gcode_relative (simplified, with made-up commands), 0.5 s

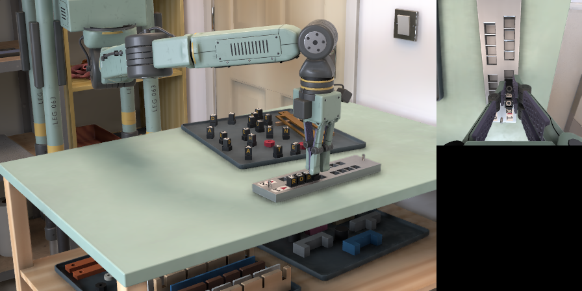R 829 242 53, 0 0 -100, 98 21 0, 12. Base. Camera 2009 -460 534, -88 37 -31, 39 92 -2

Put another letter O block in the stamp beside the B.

G91 G1 X-0.4 Y-0.1 Z-6.9 A0.0 B0.0 C0.0 S8.5
